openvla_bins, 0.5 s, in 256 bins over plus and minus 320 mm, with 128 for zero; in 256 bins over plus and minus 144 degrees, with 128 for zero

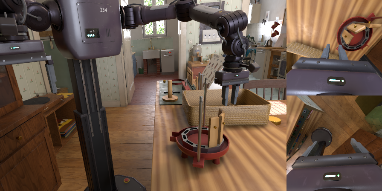R -279 -4 422, 6 95 31, -75 25 -62, 110. L 332 23 683, 6 95 32, -97 12 -19, 28. Base. Camera 447, -6 -95 -31

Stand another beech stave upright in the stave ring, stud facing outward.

128 128 128 128 128 128 255 130 131 132 128 126 127 64 128 128 128
